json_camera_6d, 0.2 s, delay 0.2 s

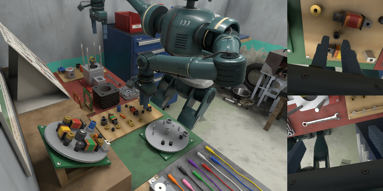R -241 -338 988, -5 84 54, -62 -46 64, 110. L 1 40 812, -6 84 54, -51 -49 71, 22. Base. Camera 525, 5 -84 -54
{"right": {"position": [-0.241, -0.338, 0.988], "rotation": [-0.785, 0.300, -0.542, -0.617, -0.455, 0.642], "gripper": 0.110}, "left": {"position": [0.001, 0.040, 0.812], "rotation": [-0.859, 0.235, -0.454, -0.508, -0.488, 0.709], "gripper": 0.022}, "base": [0.000, 0.000, 0.000]}

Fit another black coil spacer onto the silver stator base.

{"right": {"position": [-0.241, -0.338, 0.988], "rotation": [-0.785, 0.300, -0.542, -0.617, -0.455, 0.642], "gripper": 0.110}, "left": {"position": [0.000, 0.047, 0.818], "rotation": [-0.859, 0.235, -0.455, -0.508, -0.492, 0.707], "gripper": 0.022}, "base": [0.000, 0.000, 0.000]}
